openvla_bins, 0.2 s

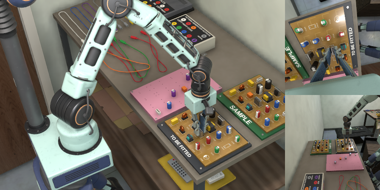R 208 122 1720, 7 73 68, -86 39 -33, 15. Camera 1312, -7 -73 -68

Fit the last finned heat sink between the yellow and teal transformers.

128 128 128 128 128 128 55
